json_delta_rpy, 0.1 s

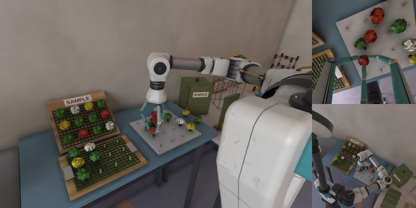R 490 -78 873, 0 0 -100, -77 -64 0, 35, tips 0 -25 200, 20 11 200, -20 11 200. Base. Camera -32 310 1345, 71 -53 -47, -57 -82 6

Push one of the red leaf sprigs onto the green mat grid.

{"arm": {"position": {"x": -0.1, "y": 0.0, "z": 2.6}, "grip": 0.10, "thumb": {"thumb_x": 0.0, "thumb_y": 3.3, "thumb_z": -1.2}, "index": {"index_x": -4.3, "index_y": -2.2, "index_z": -1.4}, "middle": {"middle_x": 4.3, "middle_y": -2.2, "middle_z": -1.4}}}
